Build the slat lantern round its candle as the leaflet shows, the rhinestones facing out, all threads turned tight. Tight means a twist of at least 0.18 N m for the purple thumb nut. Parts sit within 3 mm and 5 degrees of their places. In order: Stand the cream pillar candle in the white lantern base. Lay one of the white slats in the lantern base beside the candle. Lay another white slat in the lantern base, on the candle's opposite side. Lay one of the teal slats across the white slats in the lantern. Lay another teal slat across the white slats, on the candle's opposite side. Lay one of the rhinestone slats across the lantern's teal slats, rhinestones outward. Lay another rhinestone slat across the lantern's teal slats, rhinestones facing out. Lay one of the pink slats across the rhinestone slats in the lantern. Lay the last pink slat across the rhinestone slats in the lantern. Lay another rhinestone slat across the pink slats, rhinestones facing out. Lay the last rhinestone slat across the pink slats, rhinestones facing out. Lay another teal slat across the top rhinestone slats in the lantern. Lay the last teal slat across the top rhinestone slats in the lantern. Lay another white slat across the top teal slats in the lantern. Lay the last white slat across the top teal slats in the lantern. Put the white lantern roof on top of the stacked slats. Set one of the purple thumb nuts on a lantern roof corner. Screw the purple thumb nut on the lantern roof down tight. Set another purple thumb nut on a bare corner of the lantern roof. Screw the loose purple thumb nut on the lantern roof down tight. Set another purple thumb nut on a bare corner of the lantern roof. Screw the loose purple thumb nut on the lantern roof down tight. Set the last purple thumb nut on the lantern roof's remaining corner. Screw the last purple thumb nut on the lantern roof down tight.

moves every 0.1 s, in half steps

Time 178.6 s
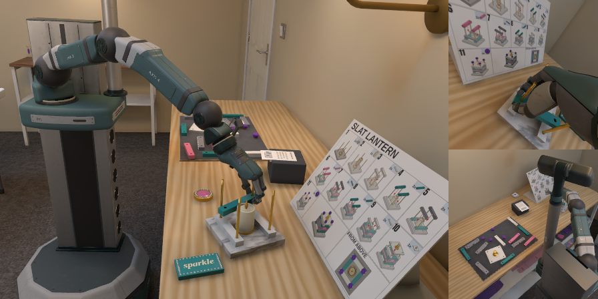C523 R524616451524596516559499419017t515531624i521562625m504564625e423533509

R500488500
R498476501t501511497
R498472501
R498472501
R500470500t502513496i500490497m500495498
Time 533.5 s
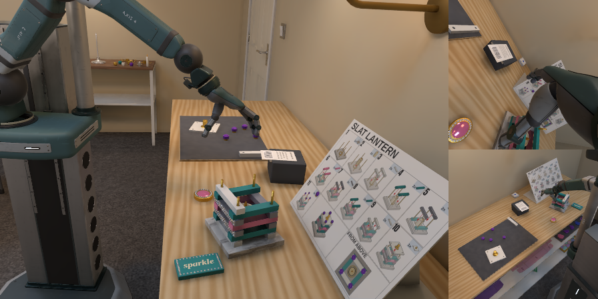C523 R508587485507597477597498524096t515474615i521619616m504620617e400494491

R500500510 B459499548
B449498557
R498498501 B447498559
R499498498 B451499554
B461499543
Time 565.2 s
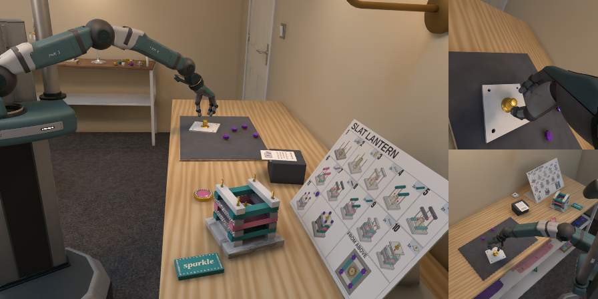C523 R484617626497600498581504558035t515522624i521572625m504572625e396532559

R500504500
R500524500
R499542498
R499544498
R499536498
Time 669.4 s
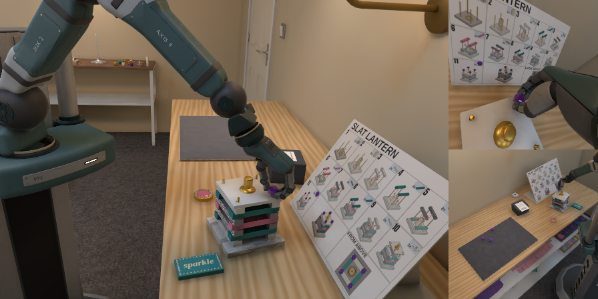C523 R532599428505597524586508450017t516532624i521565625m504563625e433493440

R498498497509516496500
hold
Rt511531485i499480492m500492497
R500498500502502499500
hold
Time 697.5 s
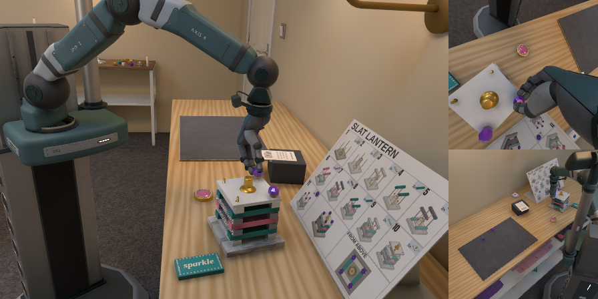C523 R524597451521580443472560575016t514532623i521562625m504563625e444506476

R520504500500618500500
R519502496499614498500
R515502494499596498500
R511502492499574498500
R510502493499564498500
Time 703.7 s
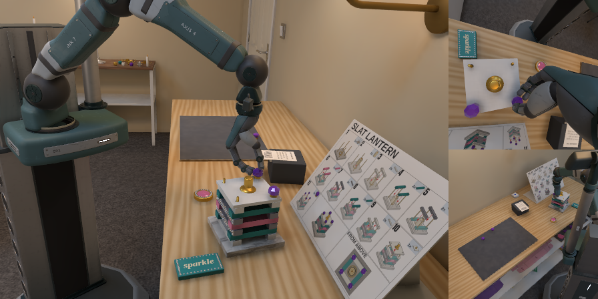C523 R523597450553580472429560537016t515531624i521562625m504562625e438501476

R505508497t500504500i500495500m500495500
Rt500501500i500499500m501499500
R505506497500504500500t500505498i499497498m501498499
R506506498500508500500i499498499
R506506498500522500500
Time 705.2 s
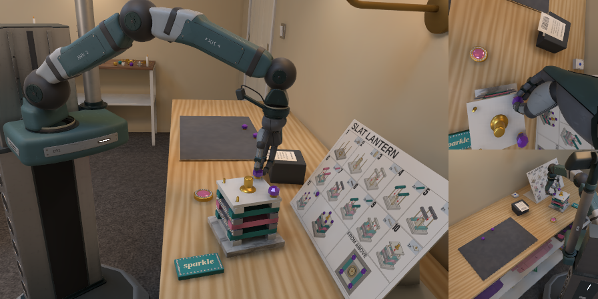C523 R526597452467580450543560567014t515533623i521561625m504563625e450515474

R506504488499562498500
R505504487499562498500
R504504488500562500500
R504504488500562500500
R502504486500562500500
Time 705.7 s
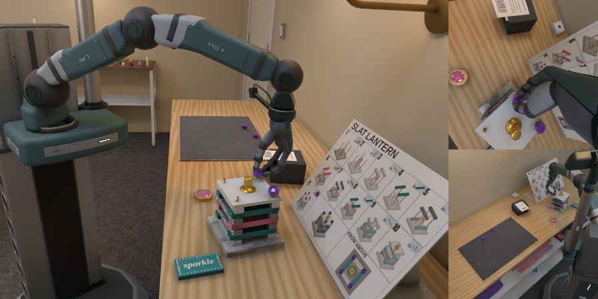C523 R527597451445580475573560533014t515533623i521561625m504563625e452519471

R501504487500564500500
R499504488500564500500
R498504487500562500500
R496504488500562500500
R496504488500564500500
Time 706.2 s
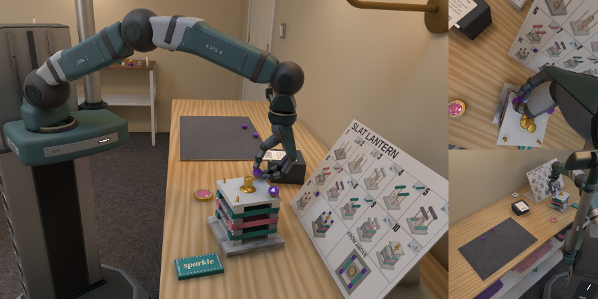C523 R528597450441580509579560488014t515532623i521561625m504563625e452519469

R495504489500564500500
R493504490500562500500
R493504490500562500500
R491504491500562500500
R490504493500562500500
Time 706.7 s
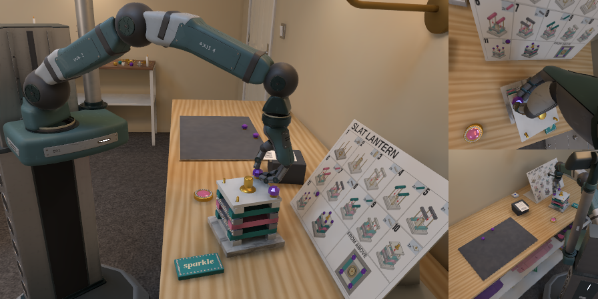C523 R527597448456580540560560447014t515532623i521560625m504562625e449516467

R491504494500562500500
R489504495501566502500
R487504495501584502500
R485504496500598500500
R487504499500568500500
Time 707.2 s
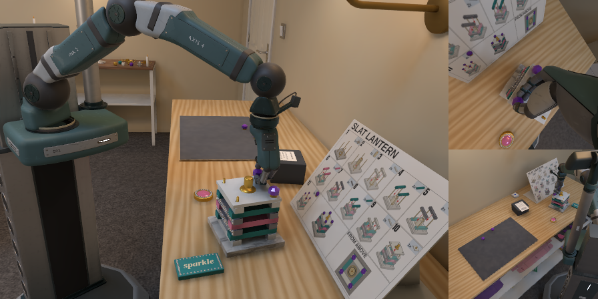C523 R526597447493580560510560421014t514532623i521560625m504562625e444509467

hold
R500504503501506502500
hold
R500504503500500500500
hold
hold
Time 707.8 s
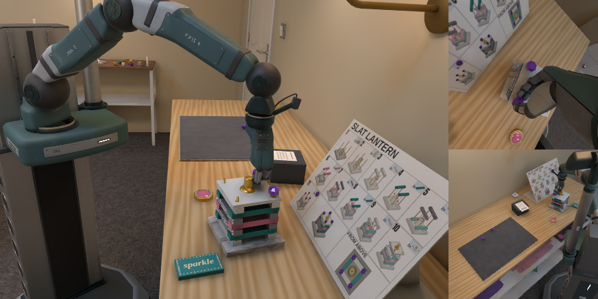C523 R526597447500580560501560420014t515532623i521560625m504562625e443508467

R501502502t500504500m500499500
R500498500500498500500t500501500i500499500
R502496499500492500500t500499500i500501500m500501500
R503496498500480500500t500498500i500502500m500502500
R510498500500446500500
R515498504500410500500i500504500m500502500
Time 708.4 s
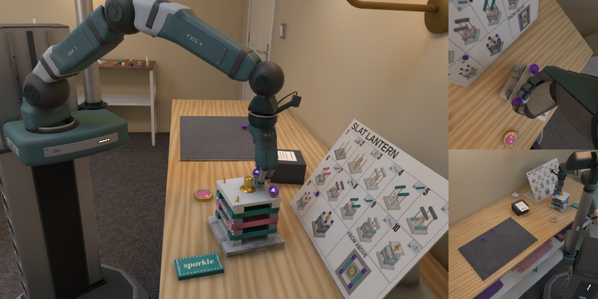C523 R526597447487580559517560422017t514531624i521562625m504564625e445510466

R517500510500392500500t501499500
R515500514500388500500t501499500m500501500
R512500516500386500500t501498500m500501500
R507500517500386500500
R504500519500384500500t500499501
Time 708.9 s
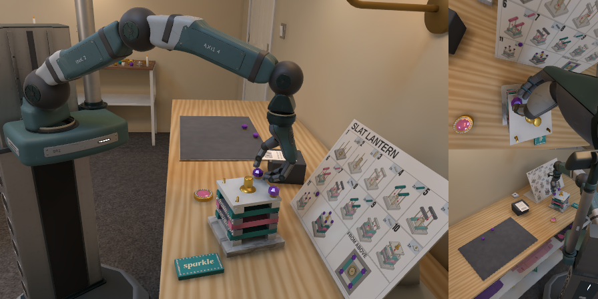C523 R528597449443580519576560475021t515529624i521565625m504565625e452519468

R500500520500384500500
R495500521500384500500
R491500519500384500500
R486498515500386500500
R484500512500388500500
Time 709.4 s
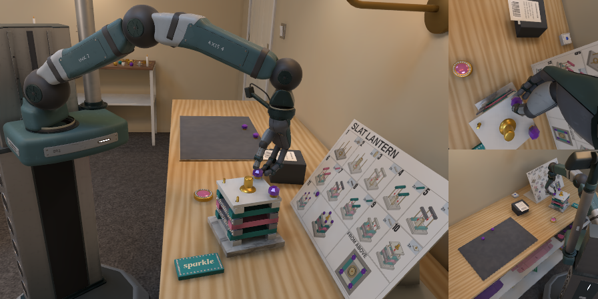C523 R527597452457580458558560555022t515528625i521565625m504565625e451516473

R481500508500388500500
R481500504500388500500
R480498500500390500500
R480498497501392502500
R482500496501394502500
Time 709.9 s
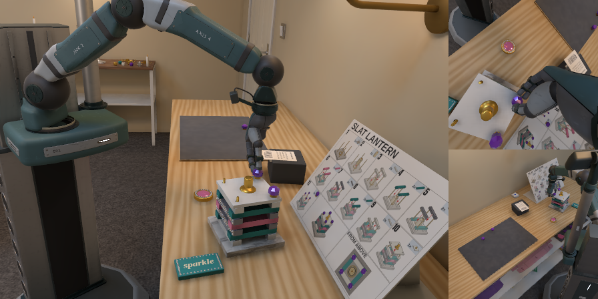C523 R524597452514580441482560578022t515528625i521565625m504565625e444506477

R484500492500396500500
R486500488500398500500
R490500485500404500500
R496500491500440500500
R498498497501478502500
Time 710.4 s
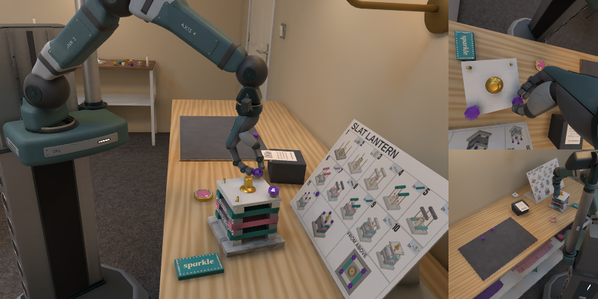C523 R523597450553579471430561538022t515528625i521565625m504565625e438500476

hold
hold
R503504498500502500500t500506500i500495500m500495500
R505508497
R503508498t500506500i500495500m500495500
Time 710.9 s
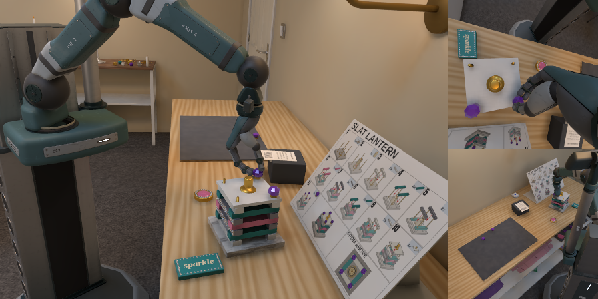C523 R523597450553580472429560537017t515531625i521562626m504563626e439501476

R502506496t500504498i500499499m500499499
R505506497500504500500t501508497i500497498m500498498
R505506497500510500500i500497499m500498499
R504504499500522500500
R505504504500540500500
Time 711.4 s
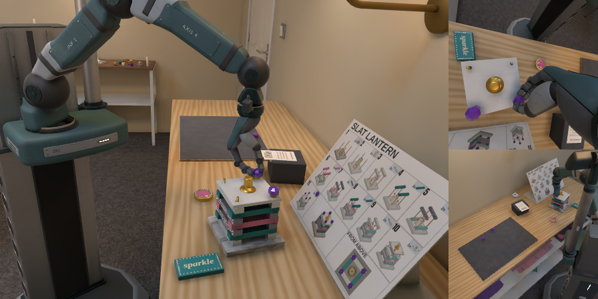C523 R523597450551580468433560543016t514532624i521562625m504563625e439502476

R509504506500570500500
R513504508500598500500
R516504508500612500500
R518506504500616500500
R520506500500618500500
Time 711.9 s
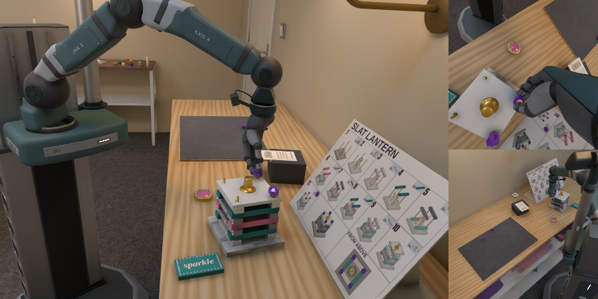C523 R524597451508580440489560579015t514532624i521562625m504563626e445508476

R519504496499614498500
R515504494499596498500
R511504492499576498500
R509504491500564500500
R509504491500562500500
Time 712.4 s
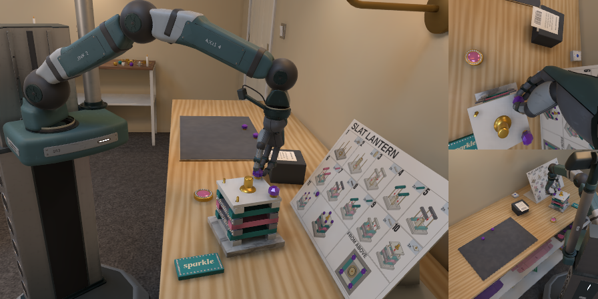C523 R526597451461580454550560562015t515532624i522562625m504563626e451516474

R507504490499562498500
R505504489499562498500
R505504489500562500500
R504504488500562500500t502505499m500497498
R504504488499564498500
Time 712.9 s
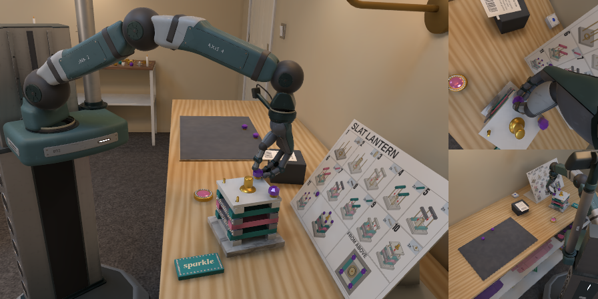C523 R527597451442580482576560525015t515532624i522562625m504563626e452519471

R501504487500564500500
R501504487500564500500t501507499i499496499
R499504488500564500500
R496502488499562498500
R496504488499562498500
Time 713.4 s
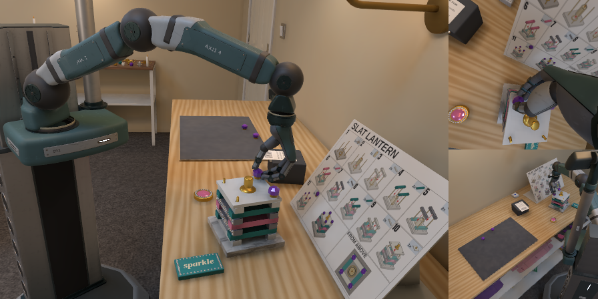C523 R527597449442580516577560479015t515532625i521562625m504563625e451519468

R495504489500562500500
R495504489500562500500
R493504490500562500500
R491504491500562500500
R493504493500562500500t501506498m500499500
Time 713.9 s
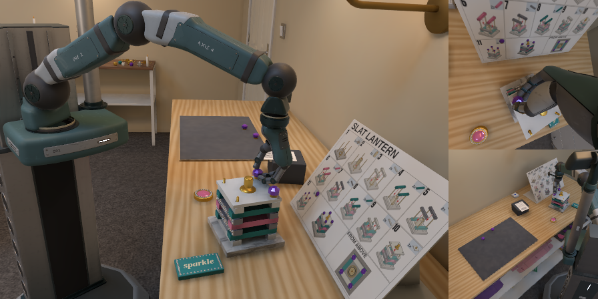C523 R527597448460580545553560440015t516532625i521561625m504562624e448515466

R491504494500566500500
R487504495500586500500
R485504496500598500500
R489504498500568500500
hold
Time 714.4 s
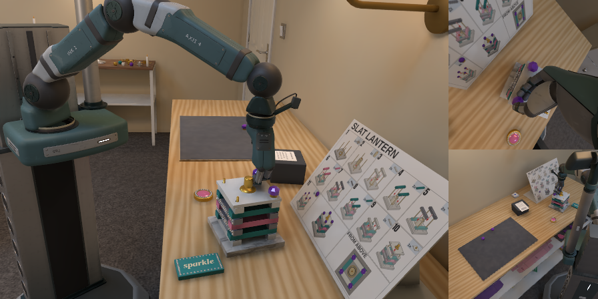C523 R526597447498580560503560420015t515531624i521561625m504562625e443508467

hold
R498504501500502500500
hold
hold
R500502500t501505499i500498499
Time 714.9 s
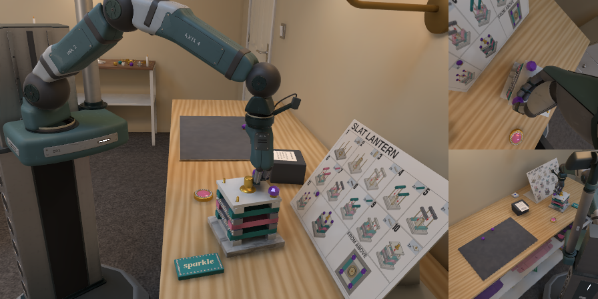C523 R526597447500580560501560420015t515531624i521561625m504562625e443508467

R502498499501498502500t500502500i500499500
R502496496500492500500t500499500i500501500m500501500
R503496498500480500500t500496500i500503500m500503500
R510496500500446500500t500497500m500502500
R516500506500410500500i500503500m500502500
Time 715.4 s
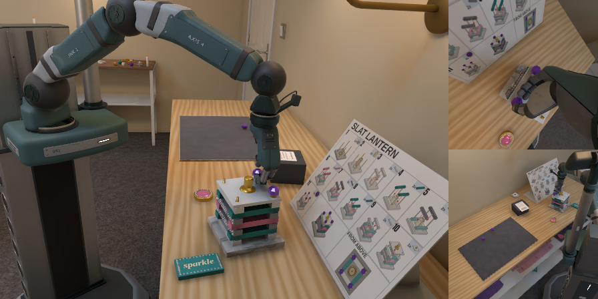C523 R527596447482580557524560424020t515529624i521563625m504564625e445510466

R517502510500392500500i500502500
R515500514500388500500
R512498516500386500500
R507500517500386500500
R504500519500384500500
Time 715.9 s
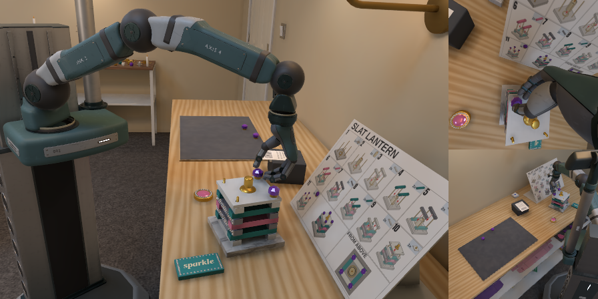C523 R528597449441580512578560484021t515529624i521565625m504565625e452519468

R498500521500384500500
R494500519500384500500
R490498517500386500500
R486498515500386500500
R485500513500386500500
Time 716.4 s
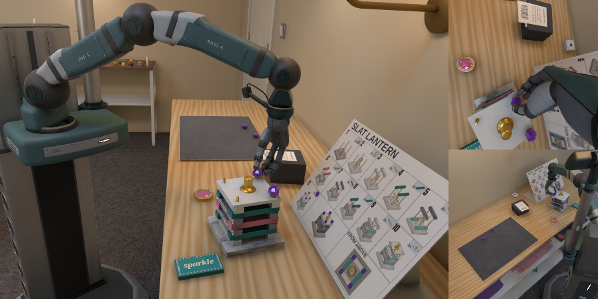C523 R527597452462580454551560561021t515529624i521565625m504565625e451516473

R481500508500388500500
R481500504500388500500
R480500500500390500500
R482500498501392502500
R484498494501394502500
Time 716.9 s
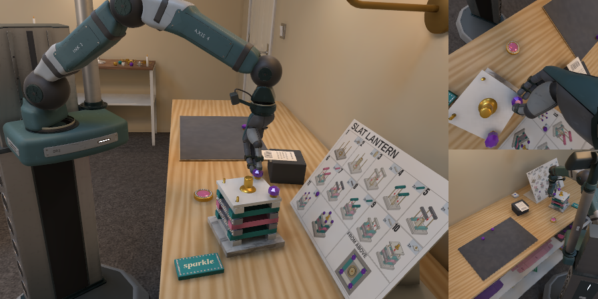C523 R524597452520580443474560575021t515529624i521565625m504565625e444506477

R485498489500396500500
R485500486500398500500
R488500486500406500500
R494500492500440500500
hold
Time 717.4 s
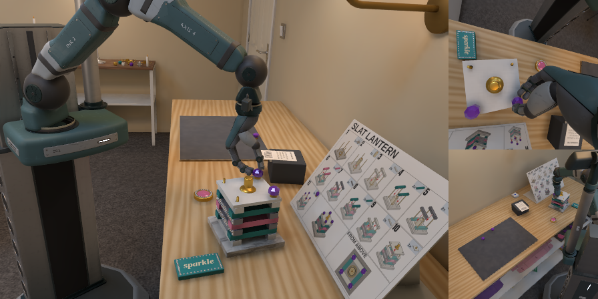C523 R523597450554580472430561537021t515529624i521565625m504565625e438500476

hold
hold
R503504498t500506500i500496501m500496501
R505508497
R505508497i500495500m500495500
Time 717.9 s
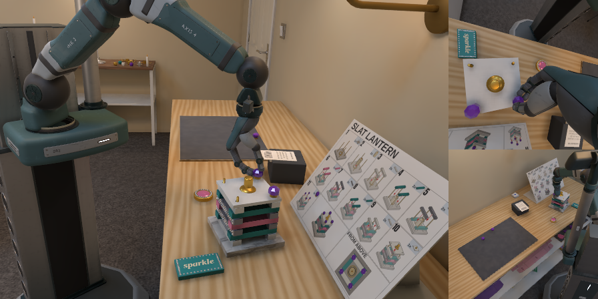C523 R523597450553580472430560538016t515531625i521563626m504563626e439501476

Rt500502499i500497499m501499499
R503506498500502500500t501507498i500495498m501498499
R504504499500508500500
R506504501500522500500m500498499
R507504503500540500500
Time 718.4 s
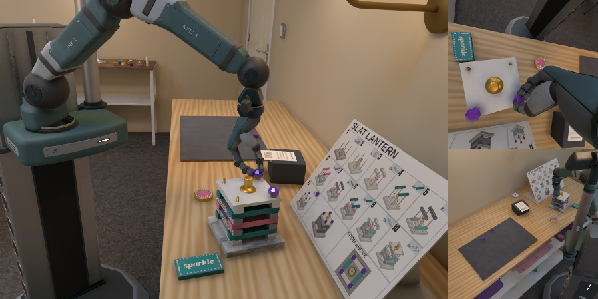C523 R523597450550580466435561545016t514532624i521562626m504563626e439502476

R509504506500572500500
R513504508500598500500
R517504507500612500500
R518504504500616500500
R520504500500618500500
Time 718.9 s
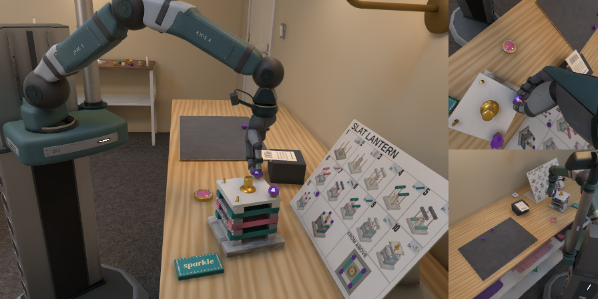C523 R525597451502580440498560580015t514532624i522562626m504563626e445508476

R519504496500614500500
R515504494500596500500
R511504492499574498500
R509504491499564498500t503506499
R509504491500562500500
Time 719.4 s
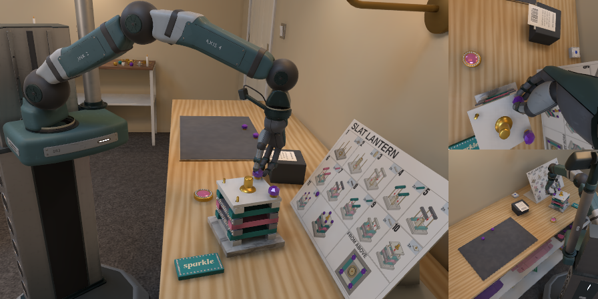C523 R526597451462580453550560562015t515532624i522562626m504563626e451516474

R507504490500562500500
R505504489499562498500
R505504489499564498500
R504504488500564500500
R502504489500562500500
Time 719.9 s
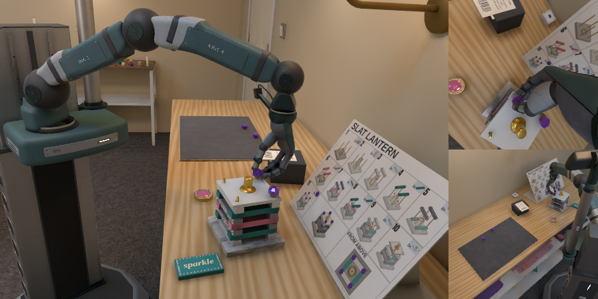C523 R527598450441580485577560520016t516532625i522562625m504563626e452519471

R502504489500562500500
R499504488499564498500
R499504488499564498500
R497504490500562500500
R496504491500562500500
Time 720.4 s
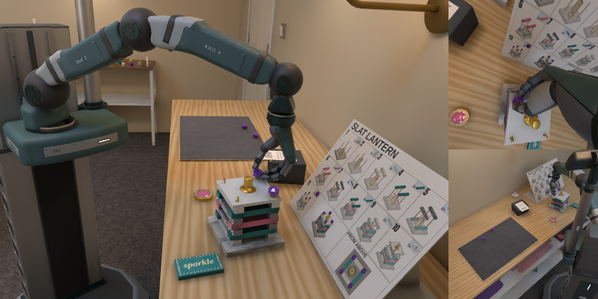C523 R527598449443580519576560474016t516532625i522562625m504563626e451519468

R495504489500564500500
R493504490500564500500
R494502492500562500500
R493502493500562500500
R493504493500562500500t501508498
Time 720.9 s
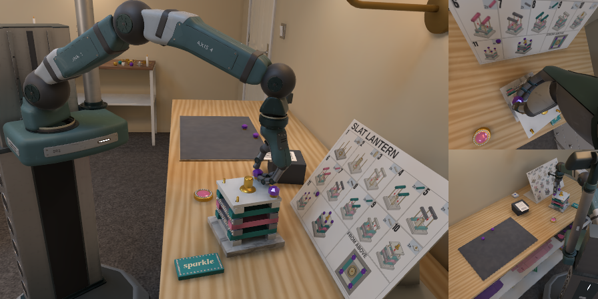C523 R527598448463580547549560437016t516531625i522562625m504563626e448515466

R491504494500564500500
R488504494500584500500
R485504496500598500500
R489502498500570500500
hold
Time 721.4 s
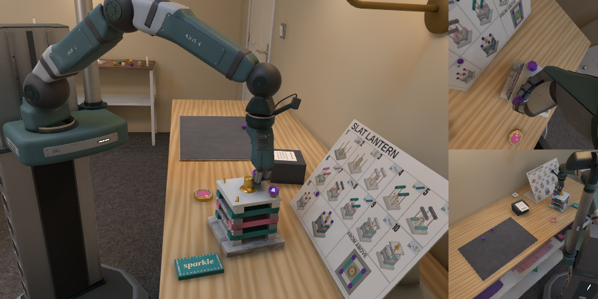C523 R526598447499580560501560420015t515532625i521561625m504563626e443509467

hold
hold
R500500500t501504499i500499500m500499499
R500498497500498500500t500499500i500499500m500499500
R502496496500492500500t500498500i500502500m500502500
R503496498500482500500t500496500i500504500m500504500
